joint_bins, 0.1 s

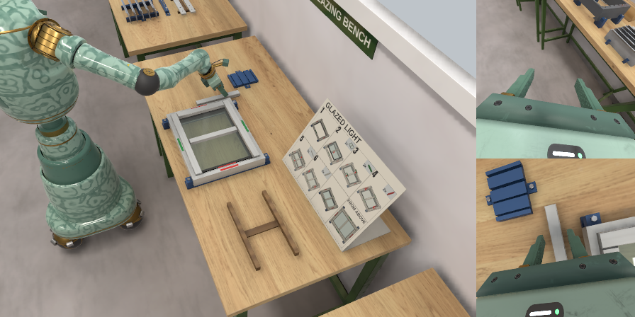R joints 48 61 -56 76 -147 66 31, 540 -531 908, 41 -23 -88, -50 -86 0, 44. L joints 33 106 -79 135 3 -61 -44, 341 506 1005, 74 35 -58, 42 -91 -2, 80. Torso joints 401. Base. Camera -462 -1409 2017, 51 40 -76, 62 -78 0

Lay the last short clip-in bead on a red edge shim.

127 126 128 125 128 125 128 103 128 128 128 128 128 128 128 186 128 128 128 128
